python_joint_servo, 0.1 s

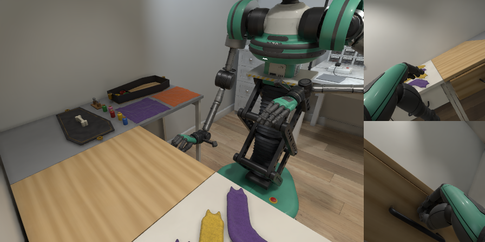R joints 12 6 -16 36 19 59 -5, 520 -212 691, 90 0 -44, 44 0 90, 0, tips 13 40 123, 22 47 125, 4 49 125, -13 51 122, -28 53 110. L joints 2 63 -66 143 127 64 -79, 313 104 897, 53 -22 -82, -84 1 -55, 96, tips 15 12 123, 21 -104 125, 4 -106 125, -12 -107 122, -28 -104 102. Torso joints 305. Base. Camera 1038 395 1330, -59 -63 -50, -71 70 -5
right.servo_j([0.210, 0.106, -0.282, 0.624, 0.337, 1.025, -0.093])
right.gripper.move(0.000)
right.move_thumb(0.013, 0.040, 0.123)
right.move_index(0.022, 0.047, 0.125)
right.move_middle(0.004, 0.049, 0.125)
right.move_ring(-0.013, 0.051, 0.122)
right.move_little(-0.028, 0.053, 0.110)
left.servo_j([0.032, 1.102, -1.148, 2.492, 2.214, 1.115, -1.384])
left.gripper.move(0.096)
left.move_thumb(0.015, 0.012, 0.123)
left.move_index(0.021, -0.104, 0.125)
left.move_middle(0.004, -0.106, 0.125)
left.move_ring(-0.012, -0.107, 0.122)
left.move_little(-0.028, -0.104, 0.102)
torso.move(0.305)
base.move(0.000, 0.000, 0.000)

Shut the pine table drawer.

right.servo_j([0.286, 0.086, -0.285, 0.504, 0.333, 1.072, -0.079])
right.move_thumb(0.014, 0.041, 0.122)
right.move_index(0.023, 0.051, 0.126)
right.move_middle(0.004, 0.050, 0.125)
left.servo_j([0.035, 1.101, -1.147, 2.490, 2.218, 1.114, -1.386])
left.move_index(0.021, -0.106, 0.124)
left.move_middle(0.004, -0.106, 0.126)
